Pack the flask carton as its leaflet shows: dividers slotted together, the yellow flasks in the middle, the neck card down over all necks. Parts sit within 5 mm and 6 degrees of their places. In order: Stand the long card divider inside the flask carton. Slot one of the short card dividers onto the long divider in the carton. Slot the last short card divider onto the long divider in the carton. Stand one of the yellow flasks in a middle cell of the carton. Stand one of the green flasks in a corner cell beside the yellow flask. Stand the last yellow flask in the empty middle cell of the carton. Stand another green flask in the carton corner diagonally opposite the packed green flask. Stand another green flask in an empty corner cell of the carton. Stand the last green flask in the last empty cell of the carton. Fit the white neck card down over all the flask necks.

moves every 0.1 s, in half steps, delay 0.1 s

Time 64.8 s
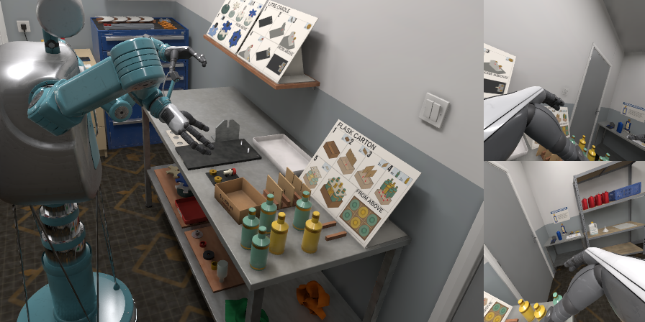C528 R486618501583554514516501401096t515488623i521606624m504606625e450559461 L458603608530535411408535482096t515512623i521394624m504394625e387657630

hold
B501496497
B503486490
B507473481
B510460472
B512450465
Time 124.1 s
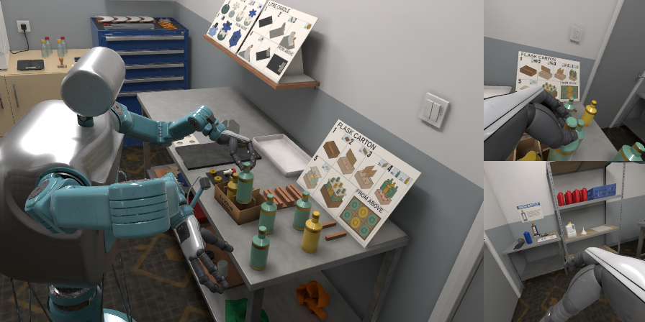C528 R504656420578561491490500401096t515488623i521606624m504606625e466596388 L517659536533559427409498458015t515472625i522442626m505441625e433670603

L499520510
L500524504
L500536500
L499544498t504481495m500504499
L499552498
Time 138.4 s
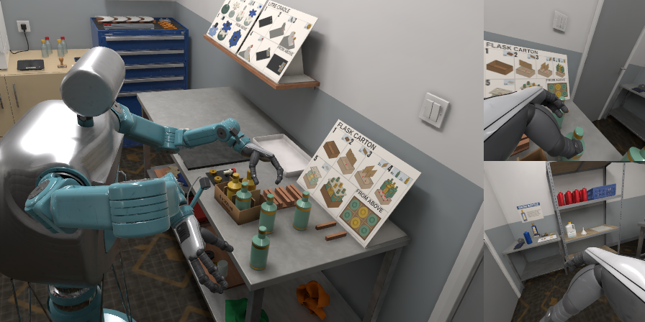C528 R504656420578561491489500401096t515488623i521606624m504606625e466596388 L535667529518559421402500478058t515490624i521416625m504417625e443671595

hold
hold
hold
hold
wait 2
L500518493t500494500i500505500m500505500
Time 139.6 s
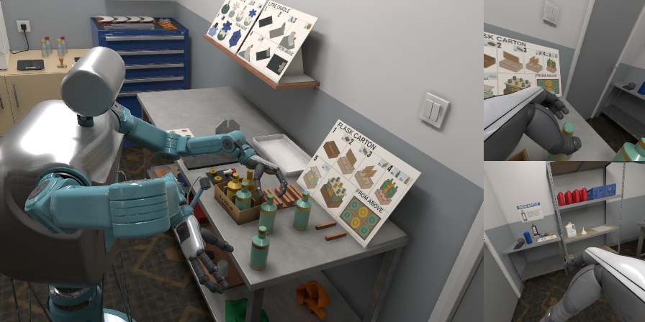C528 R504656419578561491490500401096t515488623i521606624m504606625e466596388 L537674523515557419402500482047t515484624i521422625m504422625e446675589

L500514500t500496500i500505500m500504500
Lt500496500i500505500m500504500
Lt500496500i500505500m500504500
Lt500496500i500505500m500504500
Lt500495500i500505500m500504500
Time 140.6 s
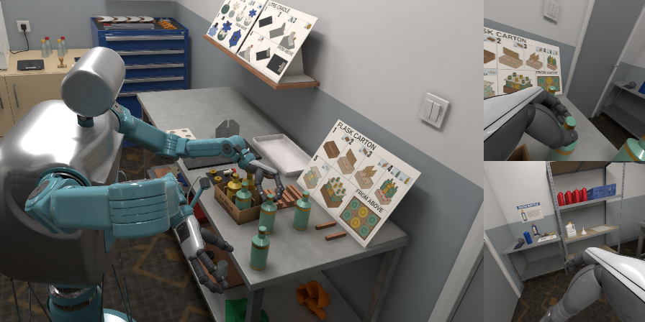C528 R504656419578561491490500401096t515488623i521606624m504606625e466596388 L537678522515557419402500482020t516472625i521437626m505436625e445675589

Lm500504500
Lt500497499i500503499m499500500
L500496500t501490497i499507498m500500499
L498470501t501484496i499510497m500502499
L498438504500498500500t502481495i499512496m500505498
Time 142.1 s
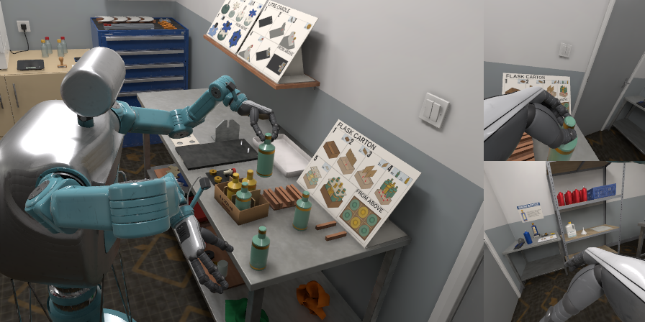C528 R504656420578561491490500401096t515488623i521606624m504606625e466596388 L530629538528559424406501465016t515469624i521439626m504438625e453655597

L454464585501476502500e452474551
L452492589501474502500
L454526585503474501500
L458554576503478501500
L467576563501482502500
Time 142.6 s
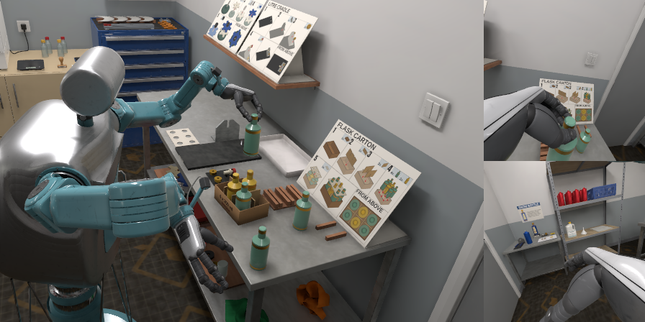C528 R504656420578561492490500401096t515488623i521606624m504606625e466596388 L519626560545560434417501445016t515469624i521439626m504438625e439650610

L474588549501484502500
L482592532501488502500
L488584522501492502500
L493552511
L498520504
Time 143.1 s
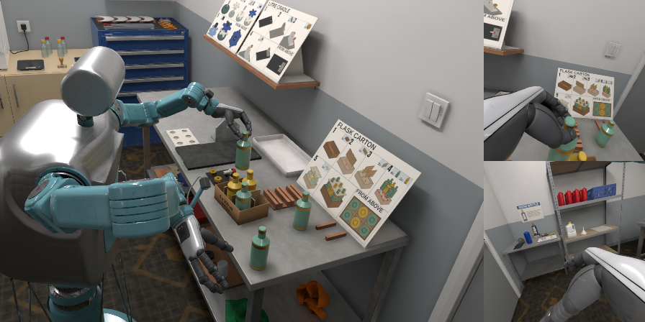C528 R504656420578561492490500401096t515488623i521606624m504606625e466596388 L513648571551561439423500436016t515469624i521439626m504438625e417657617

hold
hold
hold
hold
hold
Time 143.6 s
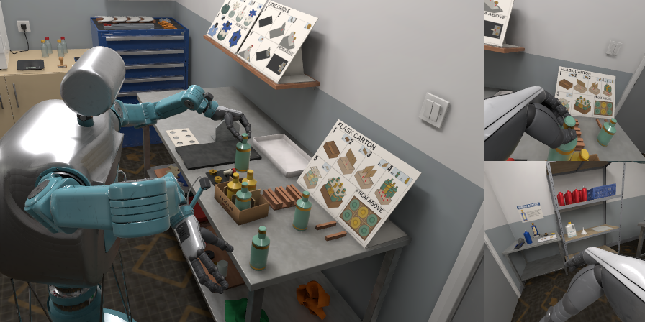C528 R504656420578561491490500401096t515488623i521606624m504606625e466596388 L513649571551561439423500436016t515469624i521439626m504438625e415658617

L501516497m501506497
L501534497499498498500
L501544497
L500542500
L500534496
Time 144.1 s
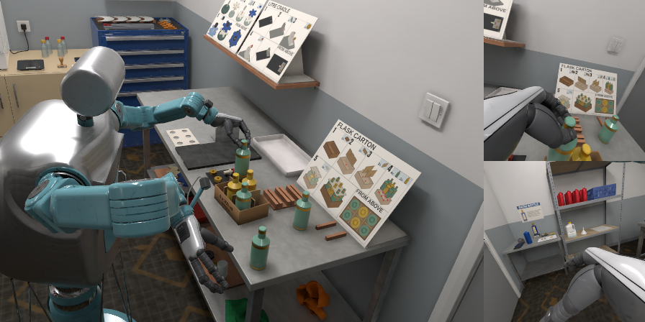C528 R504656420578561491490500401096t515488623i521606624m504606625e466596388 L514656570552560439424500435016t515470624i521439626m504438625e413661616

L496526490
L496524490
L498526494
L501534497
L501542502
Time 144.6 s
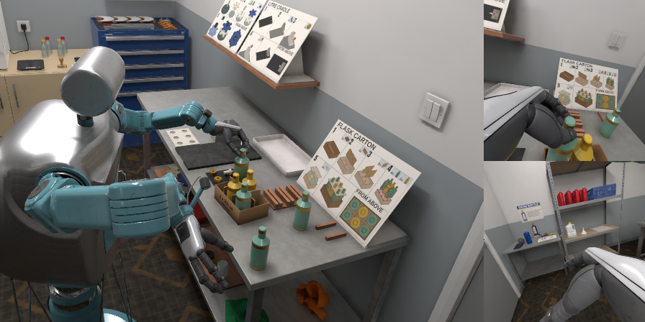C528 R504656420578561491490500401096t515488623i521606624m504606625e466596388 L513664569552560440424501435016t515470624i521439626m504438625e411665614

L500552504
L500556504e480516494
L499546503
L500530500
hold
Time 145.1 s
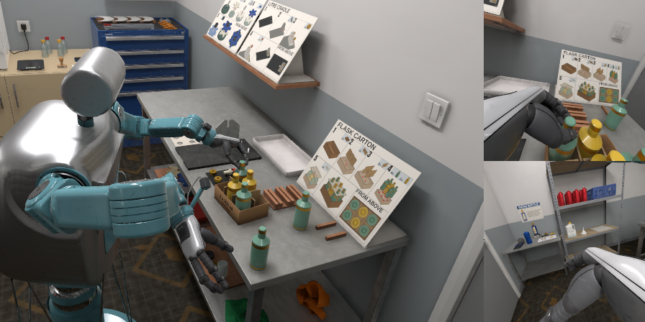C528 R504656420578561491490500401096t515488623i521606624m504606625e466596388 L513676569552560439424501435016t515470624i521439626m504438625e406669612

L500504500
hold
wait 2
Lt501492498i500506498m500503499
Lt499500500i500501500m500501500
Lt500501500i500499500m500499500
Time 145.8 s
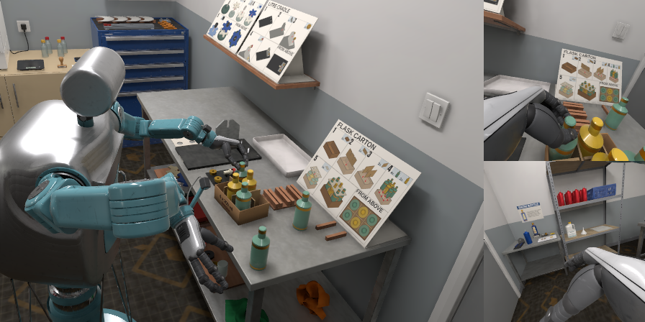C528 R504656419578561491490500401096t515488623i521606624m504606625e466596388 L513677569552560440424501435016t516470624i522439626m505438625e406670612

Lt500501500i500498500m500498500
Lt500501500i500498500m500497500
Lt500502500i500497500m500497500
Lt500506500i500492500m500493500
Lt500505500
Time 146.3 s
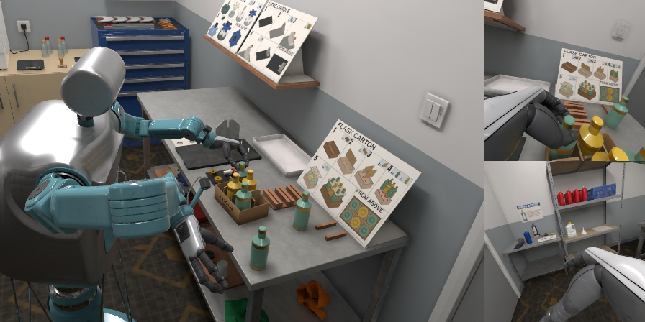C528 R504656419578561491490500401096t515488623i521606624m504606625e466596388 L513678569552560440424500435022t515473625i522435626m504435625e406670612

hold
hold
hold
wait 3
L505476497500504500500t500505500i499496500m500495501
L517454489500508500500t500510500i499490500m500490501
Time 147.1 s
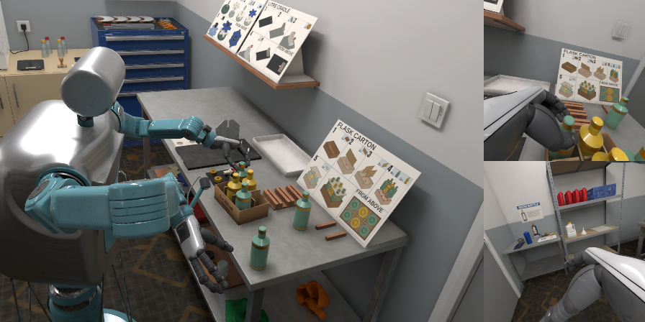C528 R504656420578561491490500401096t515488623i521606624m504606625e466596388 L514677569552560439424500435033t515477625i522429626m504429625e406670612

L544456472498516501500t500512500i500489500m500488501
L571472455497524499500m500492500
L586484448497526499500
L588488445499526498500
L587492443499526498500
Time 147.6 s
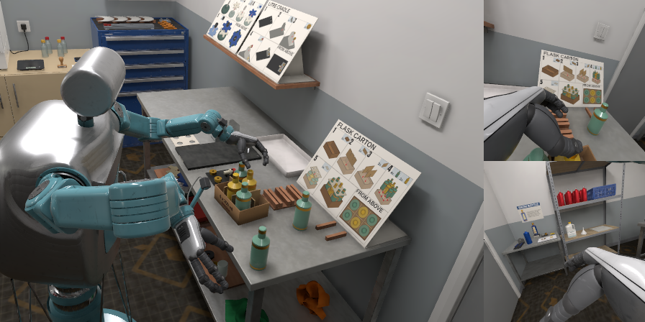C528 R504656420578561491489499401096t515488623i521606624m504606625e466596388 L529669559540559430414499450057t515489625i521417626m504417626e423669609

L587494443499526498500
L590496444499524498500
L590498444498522497500
L589500442499520498500
L587500443497520499500
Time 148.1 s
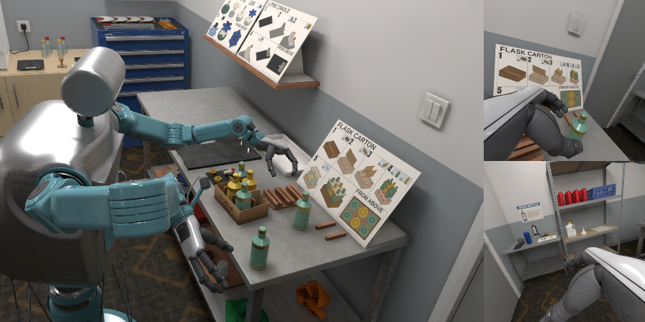C528 R504656419578561491489499401096t515488623i521606624m504606625e466596388 L551667544524558422404500471057t515490625i521417626m504417626e448667594

L583500448499516498500
L571502455499512498500
L543502471500506500500
hold
hold
